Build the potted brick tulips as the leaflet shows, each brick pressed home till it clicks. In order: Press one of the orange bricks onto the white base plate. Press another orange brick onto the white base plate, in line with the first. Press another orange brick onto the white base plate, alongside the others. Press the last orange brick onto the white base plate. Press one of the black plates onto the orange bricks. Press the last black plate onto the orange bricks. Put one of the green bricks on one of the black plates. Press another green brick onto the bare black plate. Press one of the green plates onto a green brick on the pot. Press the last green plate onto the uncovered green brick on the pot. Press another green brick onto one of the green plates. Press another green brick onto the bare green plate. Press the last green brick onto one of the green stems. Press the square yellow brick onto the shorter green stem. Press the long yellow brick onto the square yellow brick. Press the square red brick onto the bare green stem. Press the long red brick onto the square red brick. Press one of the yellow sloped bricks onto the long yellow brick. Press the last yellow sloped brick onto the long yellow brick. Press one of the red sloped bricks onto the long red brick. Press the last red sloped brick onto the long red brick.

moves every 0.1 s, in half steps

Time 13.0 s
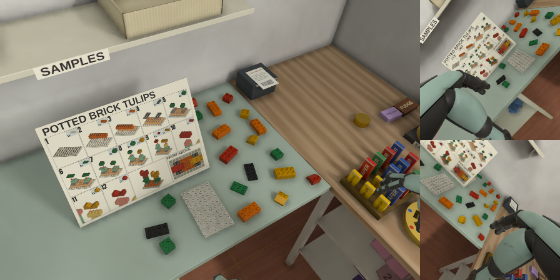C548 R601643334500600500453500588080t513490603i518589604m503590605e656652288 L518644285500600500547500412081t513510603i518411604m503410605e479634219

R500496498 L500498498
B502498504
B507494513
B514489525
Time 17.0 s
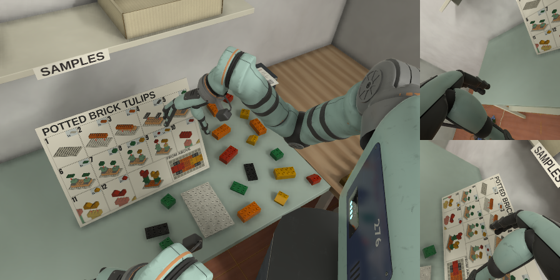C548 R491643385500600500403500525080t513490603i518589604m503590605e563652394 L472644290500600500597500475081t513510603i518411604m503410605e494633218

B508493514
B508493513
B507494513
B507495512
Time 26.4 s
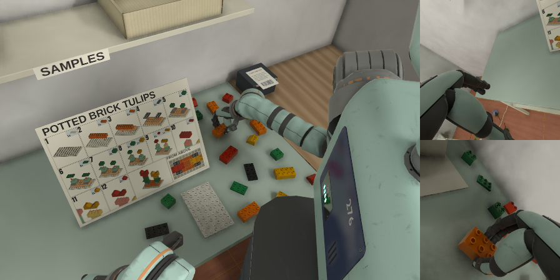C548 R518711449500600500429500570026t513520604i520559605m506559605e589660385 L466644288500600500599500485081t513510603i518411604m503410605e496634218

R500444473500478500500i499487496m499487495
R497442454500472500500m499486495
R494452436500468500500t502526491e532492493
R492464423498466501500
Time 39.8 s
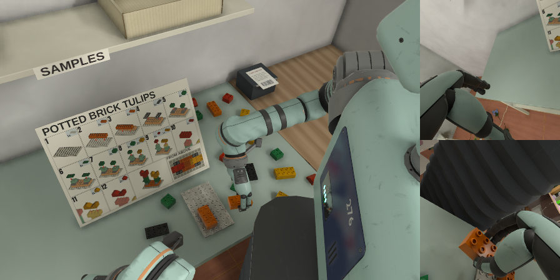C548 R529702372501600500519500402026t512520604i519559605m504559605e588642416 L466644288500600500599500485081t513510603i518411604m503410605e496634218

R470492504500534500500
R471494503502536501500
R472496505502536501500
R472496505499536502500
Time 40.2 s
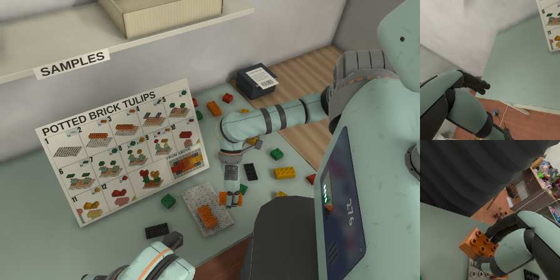C548 R522702374501600500492500400026t512520604i519559605m504559605e589644413 L466644288500600500599500485081t513510603i518411604m503410605e496634218

R470496504499536502500
R472496505500536500500
R472496505500536500500e507516479
R472498505500536500500
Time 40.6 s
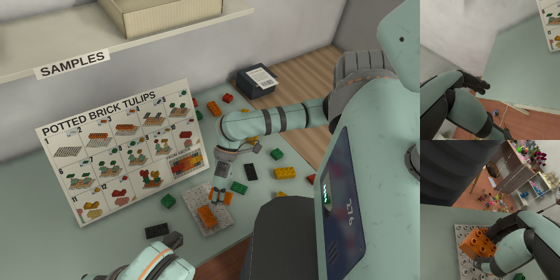C548 R515702375501600499464500407026t512520604i519559605m504559605e591646410 L466644288500600500599500485081t513510603i518411604m503410605e496634218

R472500505500536500500
R469498506502536501500
R470498504502534501500
R472500505499536502500
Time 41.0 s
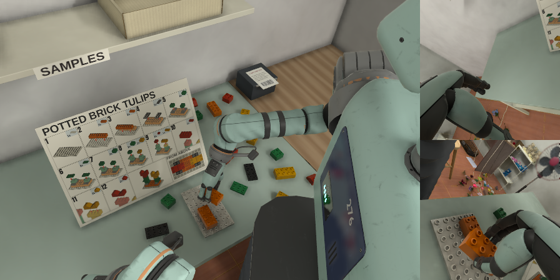C548 R508702377501600499440500420026t512520604i519559605m504559605e591650406 L466644288500600500599500485081t513510603i518411604m503410605e496634218

R472502505499536502500e502520467
R472502505502536501500e499522463
R472502505502536501500e497522464
R475506505500536500500
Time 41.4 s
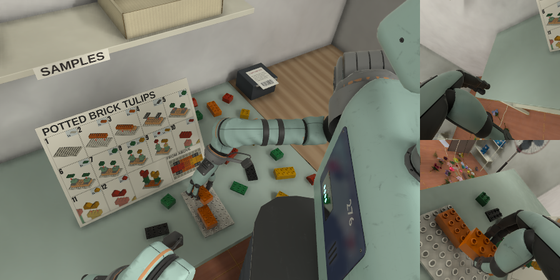C548 R502704378501600499420500440026t512520604i519559605m504559605e591654398 L466644288500600500599500485081t513510603i518411604m503410605e496634218

R478510502500532500500
R488506501501520503500
hold
R501496498500500500500
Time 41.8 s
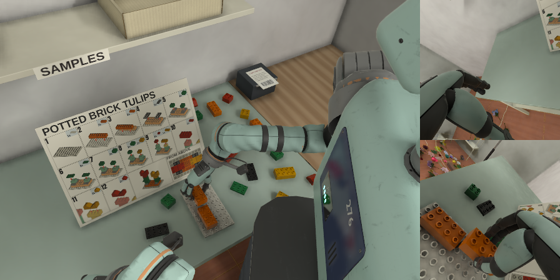C548 R499705379500600498413499450026t512520604i519559605m504559605e591657393 L466644288500600500599500485081t513510603i518411604m503410605e496634218

hold
hold
R499504502500502500500
R498512504498504499500
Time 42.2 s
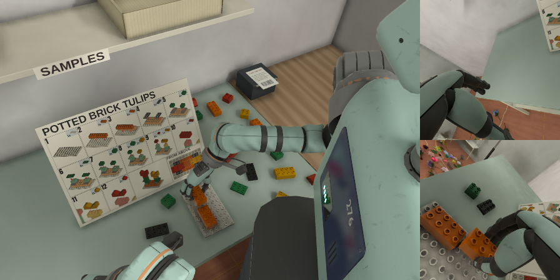C548 R499706379501600498413500451026t512520604i519559605m504559605e590657393 L466644288500600500599500485081t513510603i518411604m503410605e496634218

R499516502
R503516499500502500500
R504514497
R505512496
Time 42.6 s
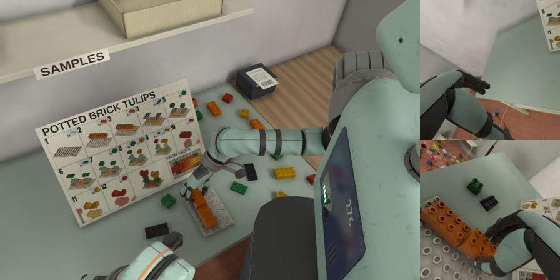C548 R499710379501600497412500452026t512520604i519559605m504559605e590657392 L466644288500600500599500485081t513510603i518411604m503410605e496634218

R503508495
R504506497
R503502499
hold
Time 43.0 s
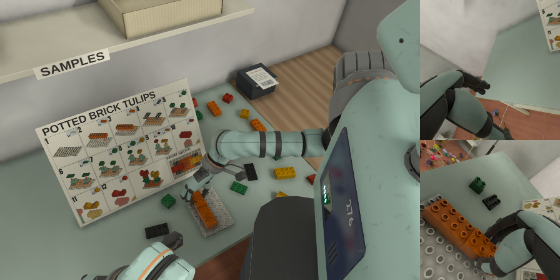C548 R499712378501600498412500452026t512520604i519559605m504559605e590658391 L466644288500600500599500485081t513510603i518411604m503410605e496634218

hold
R500502500t504531488i499484495m500485494
R500508500t504532487i499483495m500484494
R503518499
R503524499t504533486
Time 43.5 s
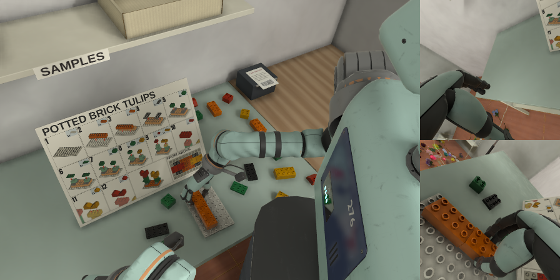C548 R499713378501600498412499452025t512520604i520558605m505558604e590658391 L467644288500600500599500485081t513510603i518411604m503410605e496634218

R503524499
Re499504488
hold
hold
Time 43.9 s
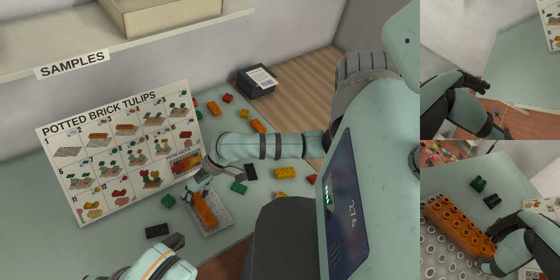C548 R499713378500600498412499452025t512520604i520558605m505558604e589658390 L467644288500600500599500485081t513510603i518411604m503410605e496634218

R503506499t503526491i498488496m500489496
R503496499t501509498i499496499m500496499
R502496501t500499500i500501500m500501500
Rt500499500
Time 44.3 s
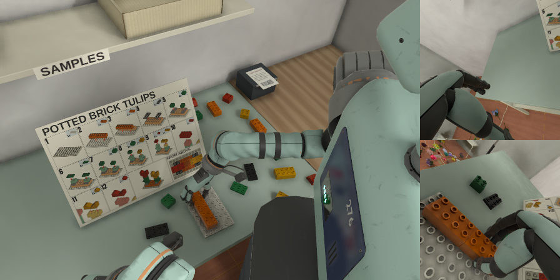C548 R499713378501600498412500452027t512519604i520559605m505559604e590658391 L466644288500600500599500485081t513510603i518411604m503410605e496634218

Rt500499500i500502500m500501500
Rt500498500i500502500m500502500
Rt500495500i500505500m500505500
Rm500506500
